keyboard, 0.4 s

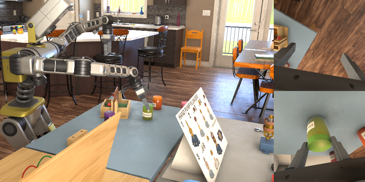R 69 549 1584, 45 89 5, -12 0 99, 54. L -184 325 1994, 0 100 0, 10 0 99, 110. Base. Camera 629, 1 28 96, 100 -2 0

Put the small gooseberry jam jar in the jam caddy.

R> a22 r65 w7 e1 x14
